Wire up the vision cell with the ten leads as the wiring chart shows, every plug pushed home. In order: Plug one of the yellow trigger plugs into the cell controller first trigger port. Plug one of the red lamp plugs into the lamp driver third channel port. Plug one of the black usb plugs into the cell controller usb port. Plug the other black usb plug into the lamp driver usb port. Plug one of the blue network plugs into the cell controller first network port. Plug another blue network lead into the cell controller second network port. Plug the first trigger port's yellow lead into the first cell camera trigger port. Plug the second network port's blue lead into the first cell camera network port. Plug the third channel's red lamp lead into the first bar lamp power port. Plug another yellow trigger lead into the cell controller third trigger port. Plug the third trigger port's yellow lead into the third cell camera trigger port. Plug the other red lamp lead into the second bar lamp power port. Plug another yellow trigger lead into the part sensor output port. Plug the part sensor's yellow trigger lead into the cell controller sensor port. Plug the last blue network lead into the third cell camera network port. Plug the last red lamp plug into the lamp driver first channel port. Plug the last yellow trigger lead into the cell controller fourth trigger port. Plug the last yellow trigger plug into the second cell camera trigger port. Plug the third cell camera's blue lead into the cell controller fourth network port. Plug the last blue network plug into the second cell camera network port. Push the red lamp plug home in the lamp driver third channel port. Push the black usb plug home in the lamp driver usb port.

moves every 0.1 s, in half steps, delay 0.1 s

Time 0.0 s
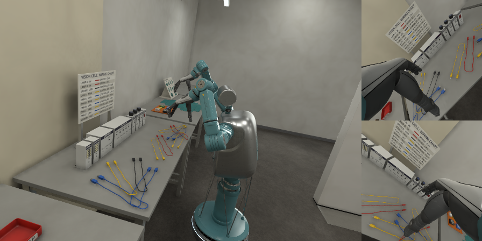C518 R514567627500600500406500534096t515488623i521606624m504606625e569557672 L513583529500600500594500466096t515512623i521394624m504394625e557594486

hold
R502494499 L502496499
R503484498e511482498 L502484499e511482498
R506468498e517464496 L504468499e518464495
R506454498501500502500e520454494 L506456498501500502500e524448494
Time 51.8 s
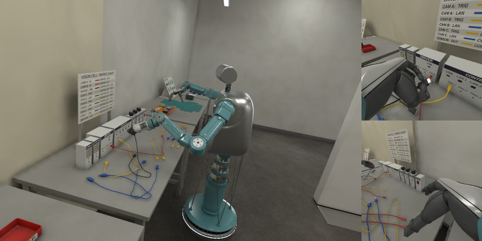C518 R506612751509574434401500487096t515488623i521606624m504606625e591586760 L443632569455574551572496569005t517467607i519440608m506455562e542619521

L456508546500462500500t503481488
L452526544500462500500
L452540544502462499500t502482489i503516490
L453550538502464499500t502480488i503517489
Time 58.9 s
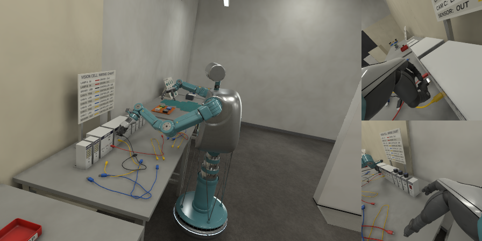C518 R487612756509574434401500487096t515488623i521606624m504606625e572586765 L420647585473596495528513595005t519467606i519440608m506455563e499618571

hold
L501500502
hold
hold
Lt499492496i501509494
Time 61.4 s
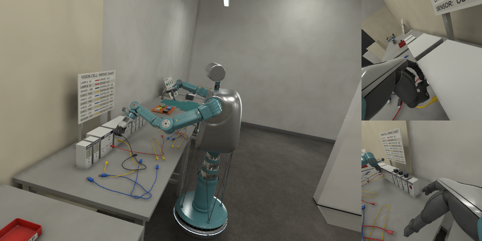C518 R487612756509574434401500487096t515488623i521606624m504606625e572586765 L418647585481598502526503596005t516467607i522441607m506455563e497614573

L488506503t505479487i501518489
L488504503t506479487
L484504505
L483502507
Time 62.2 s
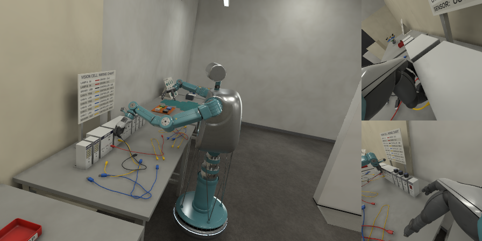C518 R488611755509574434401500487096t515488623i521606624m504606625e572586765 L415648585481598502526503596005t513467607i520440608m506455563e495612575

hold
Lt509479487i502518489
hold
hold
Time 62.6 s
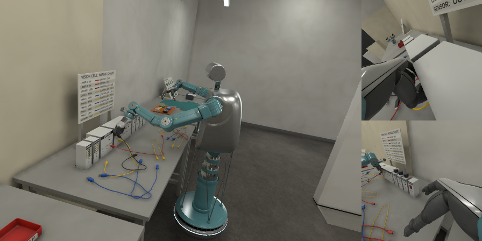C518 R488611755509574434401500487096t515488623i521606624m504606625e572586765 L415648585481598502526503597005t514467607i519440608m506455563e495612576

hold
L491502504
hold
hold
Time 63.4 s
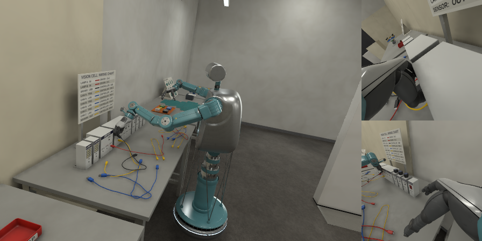C518 R488612756509574434401500487096t515488623i521606624m504606625e572586765 L414648585481598502526503596005t518467607i518441608m506455563e495611576

hold
hold
hold
hold
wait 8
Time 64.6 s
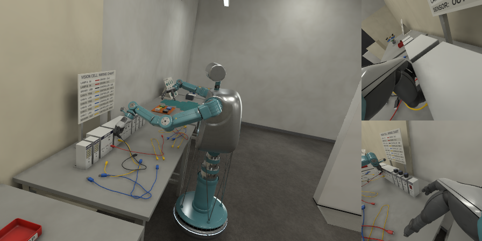C518 R488612756509574434401500487096t515488623i521606624m504606625e572586765 L414648585481598502526503597005t518467607i518441608m506455563e495611576

hold
hold
Lt505478486i504517490
Lt501487493i502511494
hold
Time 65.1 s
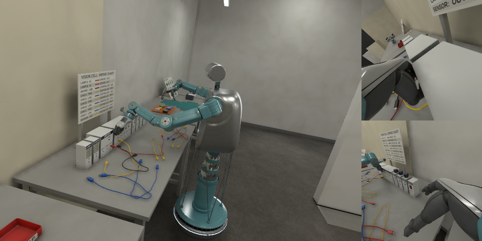C518 R488612756509574434401500487096t515488623i521606624m504606625e572586765 L414648585481598502526503597000t519459603i520448604m506455563e495611576

Lt502487492
Lt502486491i503513492
Lt502485491i503514492
L500502500t501490493i502510494m500501502
L511502498t500501499i500498499m500502504
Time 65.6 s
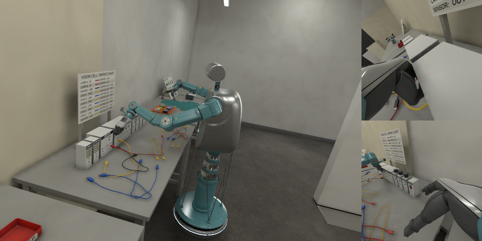C518 R488612756509574434401500487096t515488623i521606624m504606625e572586765 L414648585480598502526503597000t518458604i519448605m506455563e495611576

L523502495500504500500t499511500i498486502m500503508
L534500490501510502500t499516503i498483503m500501506e521532452
L541496485503518508500i498485503m500500504e531538434
L544494483502526511500t500510503i499493501m500499505e540542423
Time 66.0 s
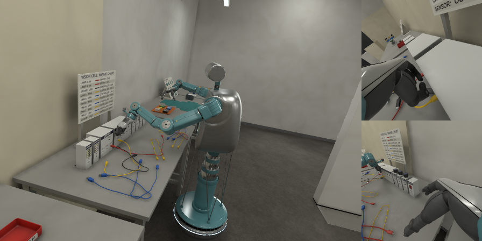C518 R487612756509574434401500487096t515488623i521606624m504606625e572586765 L419648585479598503530503595004t518466605i518438607m506458569e498616570

L546492482503532512500t499504500
L545490480503534515500
L539488479503532515500t500501499
L537490480502528511500
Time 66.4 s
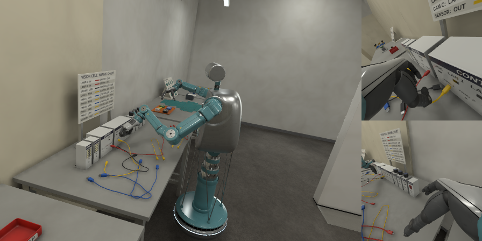C518 R487612756509574434401500487096t515488623i521606624m504606625e572586765 L428646581471595510549506587017t517475607i517431608m506457574e508624553

L531492485503522508500
L524494489503518508500
L514496493501512504500
hold
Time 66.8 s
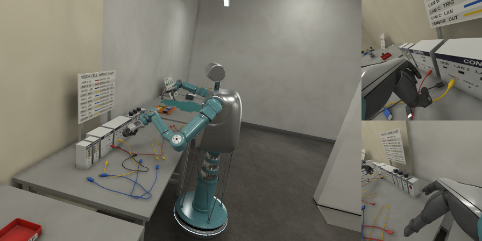C518 R487612756509574434401500487096t515488623i521606624m504606625e572586765 L434644578466593517563508577017t517476606i517431608m506457574e516626541

hold
hold
Lt500501502i499498503
Lt501508511i498489512
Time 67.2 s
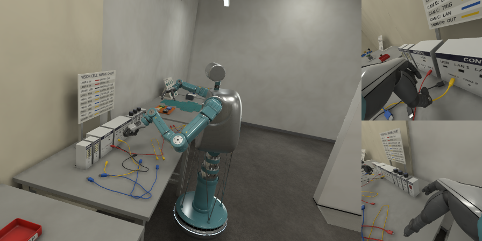C518 R487612756509574434401500487096t515488623i521606624m504606625e572586765 L435644578466592518565509576018t517476606i517431608m506457574e517626540

Lt502521518i497476517
Lt499530515i499469512
Lt499527507i501479505
Lt497518500i501489500
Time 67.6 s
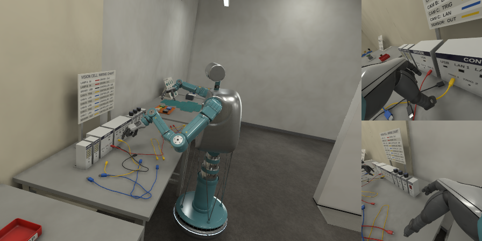C518 R487612756509574434401500487096t515488623i521606624m504606625e572586765 L435644578466593518565509576056t518500624i514402625m506457574e517626540

Li501496499
hold
hold
L494504499t500498501i500503501
L490508499t500493501i500509501
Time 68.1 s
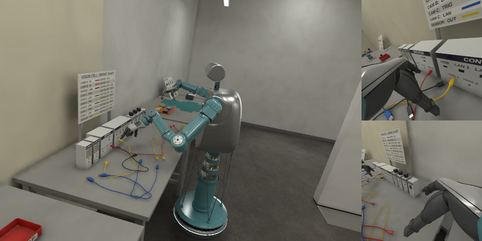C518 R487612756509574434401500487096t515488623i521606624m504606625e572586765 L435644578466592518565509576070t516512623i516397625m506457574e517626540

L487508502t500489501i500512500
L484508501t500487501i500511500
L486510500i500509499
L486510500t500494499i500512500
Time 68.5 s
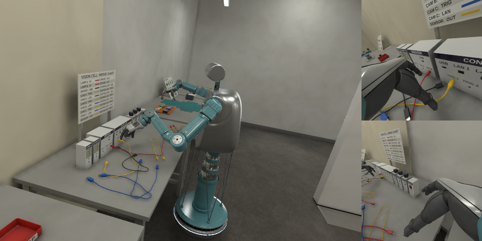C518 R487612756509574434401500487096t515488623i521606624m504606625e572586765 L432646578467593518565509576052t516500626i516410625m506457574e516626541

L486510500t499497498i499512500
L484510501t499493499i499513500
L484510501t500489500i500512500
L486510500t500488500i500505500
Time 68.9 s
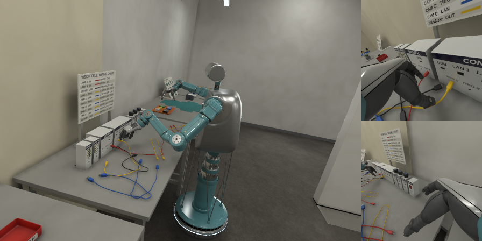C518 R487612756509574434401500487096t515488623i521606624m504606625e572586765 L429648578467593518565509576038t515493624i515424625m506457574e515626542

L486510500t500489500i500505500
L486510500t500490500i500503500
L486510500t500494500i500501500
L486508500t501493499i501510498m500500499
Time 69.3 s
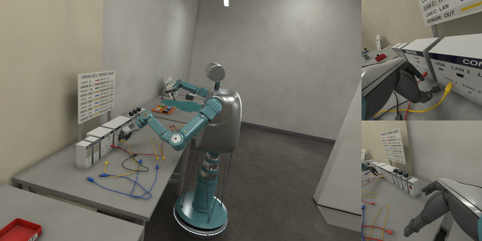C518 R487612756509574434401500487096t515488623i521606624m504606625e572586765 L425650578467593518565509576022t515480624i515431625m506457574e514626544

L488508500t500499500i500501500m499500500
L490506499t500498500i500503500e496494501
Lt500488498i501509498m500500498
L497500499t500499500i500498500m500500501
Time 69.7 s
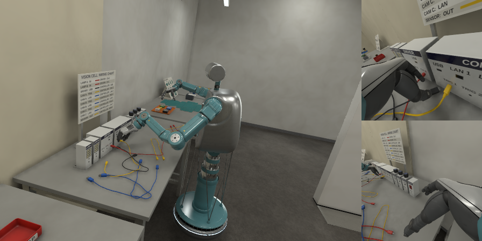C518 R487612756509574434401500487096t515488623i521606624m504606625e572586765 L423652578466593518565509576017t515477624i515434625m506457574e513626545

Lt500500501
Lt500504501
hold
hold
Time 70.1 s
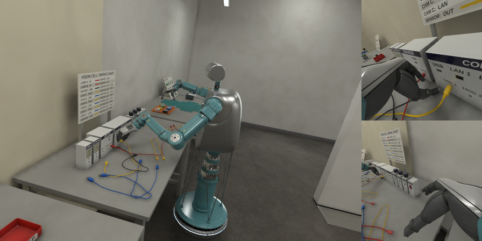C518 R487612756509574434401500487096t515488623i521606624m504606625e572586765 L423652578466593518565509576015t515474624i516432625m506457575e513625545

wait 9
L497506502501496502500i500501500
L494514502501492502500
L489522502501490502500
L487524502501488502500
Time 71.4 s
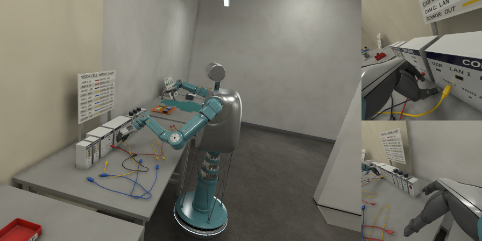C518 R487612756509574434401500487096t515488623i521606624m504606625e572586765 L422654578465592517562509578015t515474624i516433625m506457575e513626546

L488528503501490502500
L491528501501494502500
L497530502
L499530503500498500500i499500500
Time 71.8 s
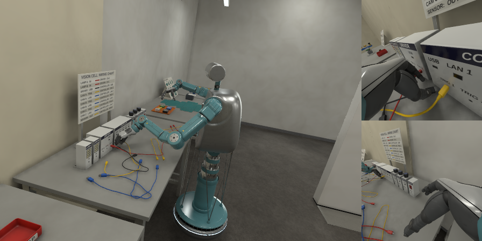C518 R487612756509574434401500487096t515488623i521606624m504606625e572586765 L420659578463592516557509582015t515474624i516433625m506457575e512628551

L502526503
L503522505
L502518503
L501512502
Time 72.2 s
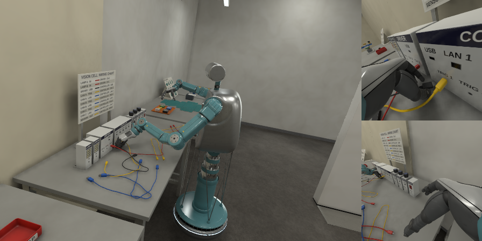C518 R487612756509574434401500487096t515488623i521606624m504606625e572586765 L420665579463592516556509582015t515474624i515433625m506457575e513629552

hold
hold
L500504500t499498500i500502500
Lt499496500i500504500
hold
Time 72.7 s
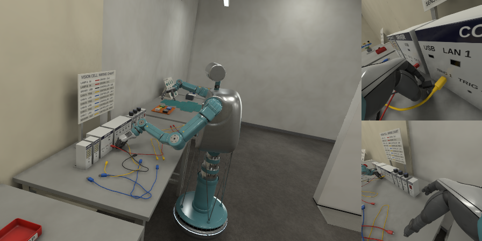C518 R487612756509574434401500487096t515488623i521606624m504606625e572586765 L420666579463592516556509582013t516473624i515433625m506457575e514630552

Lt499496500i500504500
Lt500493498i501507498m500500499
Lt501483495i503516495m500500497
Lt502477491i504522491
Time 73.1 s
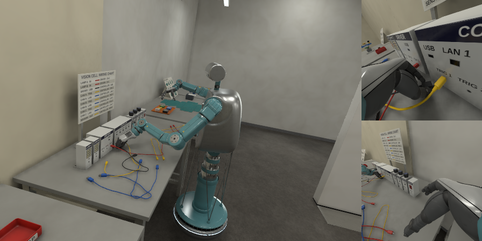C518 R487612756509574434401500487096t515488623i521606624m504606625e572586765 L420666579463592516556509582006t516468624i516439625m506457574e514630553

Lt501486496i502514496m500500497
Lt500491497i501509497m500500497
Lt500488496i501512496m500500497
Lm500500497
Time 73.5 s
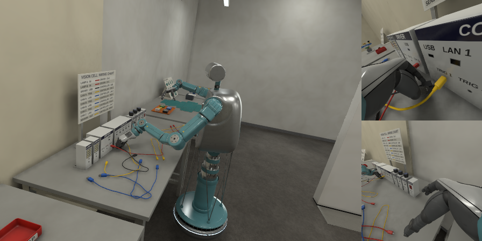C518 R487612756509574434401500487096t515488623i521606624m504606625e572586765 L420666579463592516556509582004t516467623i516440625m506457570e514630553

Lt501486496i502514495m500500497
L500500500m500500497
L500496500m500500497
L499492498
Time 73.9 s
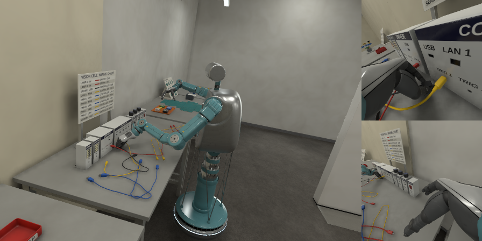C518 R487612756509574434401500487096t515488623i521606624m504606625e572586765 L420666579463592516556509582004t516467624i516440625m506456567e514630553

L499482498m500500497
L501472497
L505462497e493488486
L509456496m500499499
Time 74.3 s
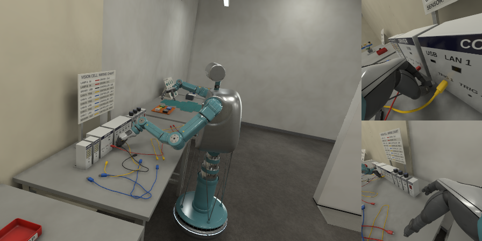C518 R487612756509574434401500487096t515488623i521606624m504606625e572586765 L420661579463592515556509582004t516467624i516440625m506456564e513629552

L512458497
L513462498
L512470500
L508478497
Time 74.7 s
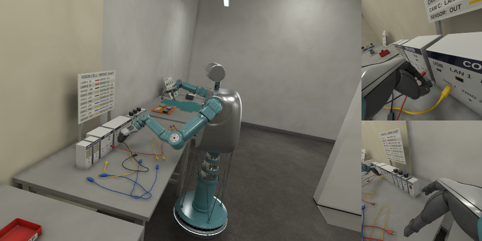C518 R487612756509574434401500487096t515488623i521606624m504606625e572586765 L423653578463592516556509582004t516467624i516440625m506455563e513627549

L505488497
L502496499
hold
hold
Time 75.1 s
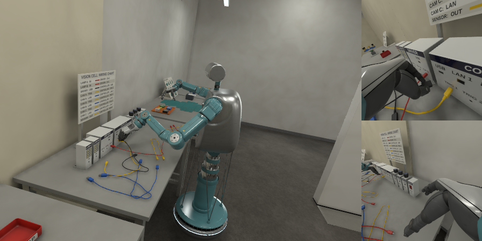C518 R487612756509574434401500487096t515488623i521606624m504606625e572586765 L424651578463592515556509582004t516467624i516440625m506455563e513627548

L501498504502494503500
L503494508503486505500
L505490511504480507500
L504488514504476509500
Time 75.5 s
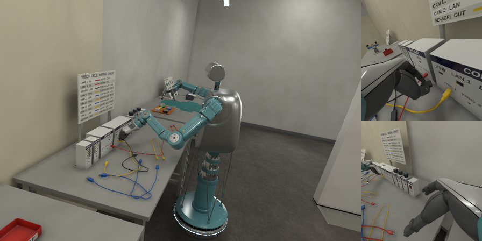C518 R487612756509574434401500487096t515488623i521606624m504606625e572586765 L424650579460590514551509586004t516467624i516440625m506455563e513627549

L505488516505472511500
L504488517505472511500
L501486516505472511500
L498488516505472508500
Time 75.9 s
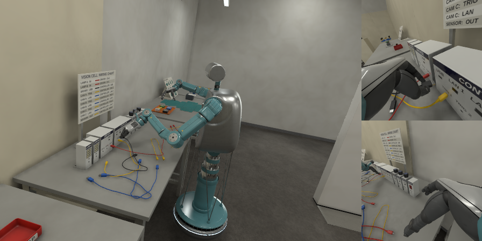C518 R487612756509574434401500487096t515488623i521606624m504606625e572586765 L425647582451586509532508594004t516467624i516440625m506455563e511629556

L496494512504476507500e486494530
L494496509503480508500
L493498504502486506500
L495500503502490503500
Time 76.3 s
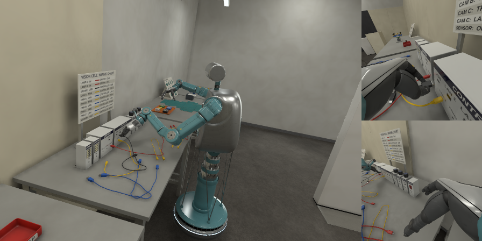C518 R487612756509574434401500487096t515488623i521606624m504606625e572586765 L423645584445583503515507599004t516467624i516440625m506455563e509628563

L496500501
hold
hold
hold
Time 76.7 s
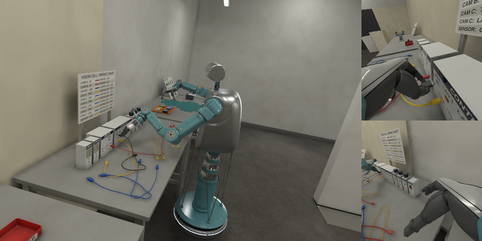C518 R487612756509574434401500487096t515488623i521606624m504606625e572586765 L423645584444583502512506599004t516467624i516440625m506455563e508628565

hold
hold
hold
hold
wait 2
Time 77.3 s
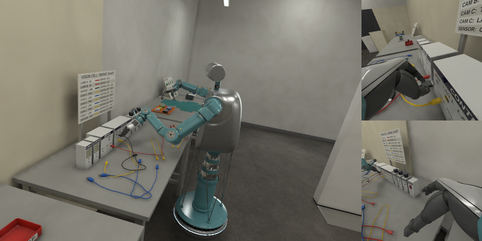C518 R487612756509574434401500487096t515488623i521606624m504606625e572586765 L423645584444583502512506599004t516467624i516440625m506455563e508628565

L497500502502500499500
L494500502503500498500
L492500503
L494500502
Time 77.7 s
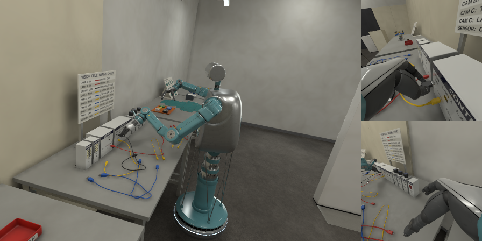C518 R487612756509574434401500487096t515488623i521606624m504606625e572586765 L422645584444583503512505599004t516467624i516440625m506455563e508628566

L494500502
L493500500
L492500503
L494500502
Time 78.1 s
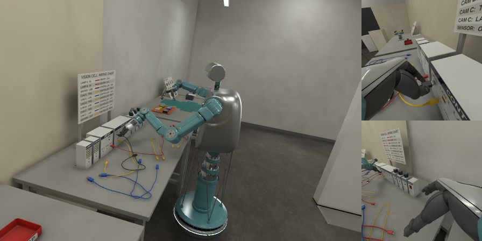C518 R487612756509574434401500487096t515488623i521606624m504606625e572586765 L421646585445583503512505599004t516467624i516440625m506455563e507627567

hold
L496500501t501483494i503517493
Lt502479492i504521491
L498500501t503476491i505524490
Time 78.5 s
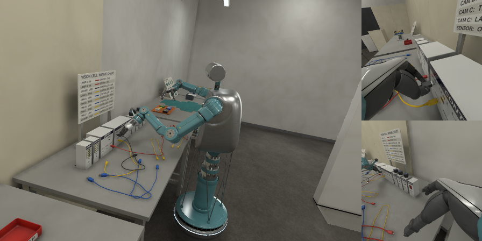C518 R487612756509574434401500487096t515488623i521606624m504606625e572586765 L420645585444583503512505599004t515466624i516440625m506455563e506627567

Lt504473489i505527488
Lt504470486i506529485
Lt504469485i506531484
hold
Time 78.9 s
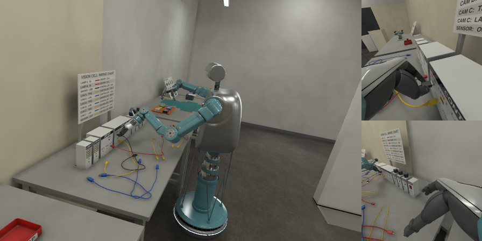C518 R487612756509574434401500487096t515488623i521606624m504606625e572586765 L420645585444583503512505599003t515466624i516440625m506455563e506627567

Li506531484
hold
L497500502
L495500503
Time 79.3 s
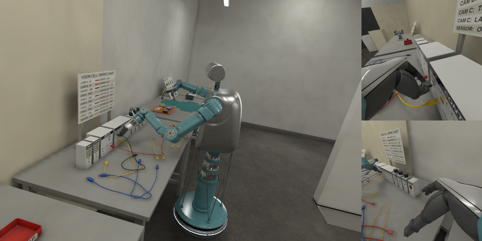C518 R487612756509574434401500487096t515488623i521606624m504606625e572586765 L420645585444583503512505599003t515465623i516440625m506455563e506627567

L492500503
L489500505
L487500506
L488500508t507470486
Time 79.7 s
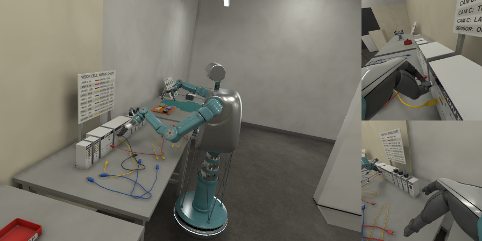C518 R487612755509574434401500487096t515488623i521606624m504606625e572586765 L419645585445583503512505599002t513465623i516440625m506455563e506626568

L488500508
L486500507
L486502507
hold
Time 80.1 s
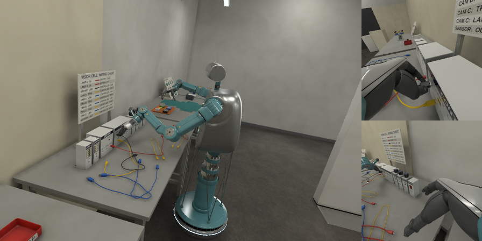C518 R488611755509574434401500487096t515488623i521606624m504606625e572586765 L418645585445583502512505599002t511464623i516439625m506455563e505625569

L488502508t511471486
hold
hold
L497502502t512472487
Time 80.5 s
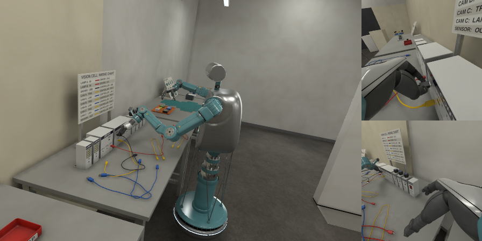C518 R488611755509574434401500487096t515488623i521606624m504606625e572586765 L418645585445583502512505599002t511464622i516439625m506455563e505625569

L503500501t510478491i505525489
L502500499t503492498i501509498
Lt498500499i500499500
Lt497500499i500498500
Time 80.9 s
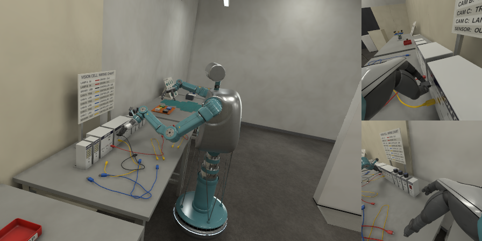C518 R487612756509574434401500487096t515488623i521606624m504606625e572586765 L418645585445583503512505599003t513464623i515439625m506455563e506626568

Lt498501499
L500502500t500502500i501498500
Lt500503500i500497500
hold
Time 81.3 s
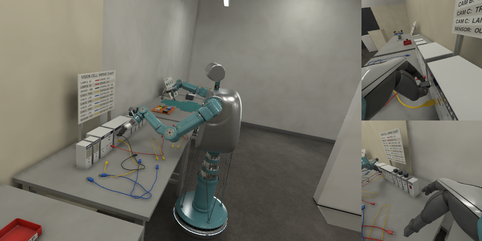C518 R487612756509574434401500487096t515488623i521606624m504606625e572586765 L418645585444583503512505599006t510467622i516436625m506455563e505626568

Lt501504501m500501503
L504500499502502503500t503503501i499500500m500500506
L511502498504504507500t504503502m500501507
L513504494504506509500t503502501m500500504
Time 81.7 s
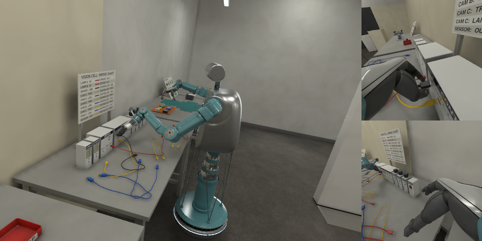C518 R487612756509574434401500487096t515488623i521606624m504606625e572586765 L419645585444583504513504599011t511470623i515433625m506456566e506626568

L516504495506508513500m500500502
L517504493508510512500t501501500m500500502
L516502495507510510500
L511502495504506509500m500500502
